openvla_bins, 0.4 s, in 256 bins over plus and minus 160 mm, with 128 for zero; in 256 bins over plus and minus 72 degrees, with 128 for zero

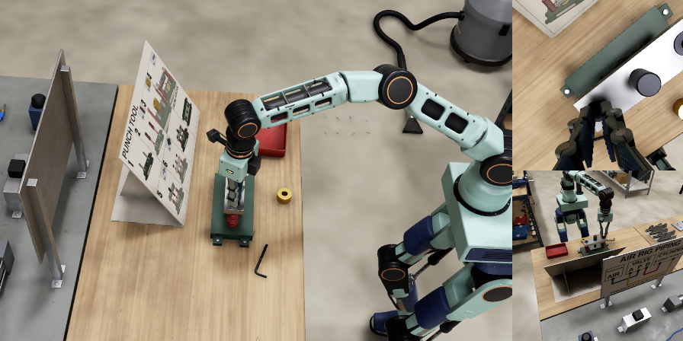R -53 66 1709, -8 63 77, 42 -68 60, 11. Base. Camera 2410, 8 -63 -77

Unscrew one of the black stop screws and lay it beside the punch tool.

128 128 128 128 128 128 48 128 128 128
